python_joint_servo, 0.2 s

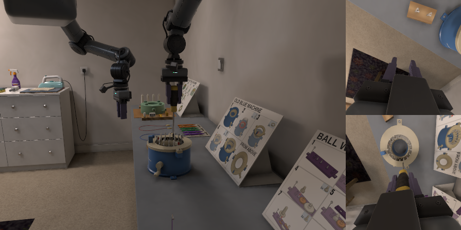R joints 83 23 -107 101 -72 -9 96, 421 -91 302, 0 0 -100, 94 -33 0, 30. L joints 36 47 -72 110 -76 -40 142, 311 214 191, 0 -1 -100, 0 -100 1, 36. Torso joints 743. Base. Camera -47 -936 473, 47 85 -23, 88 -48 1
right.servo_j([1.455, 0.407, -1.865, 1.766, -1.257, -0.165, 1.682])
right.gripper.move(0.030)
left.servo_j([0.623, 0.828, -1.255, 1.927, -1.334, -0.707, 2.476])
left.gripper.move(0.036)
torso.move(0.743)
base.move(0.000, 0.000, 0.000)

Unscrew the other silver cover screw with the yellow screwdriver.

right.servo_j([1.463, 0.444, -1.876, 1.807, -1.249, -0.172, 2.093])
right.gripper.move(0.000)
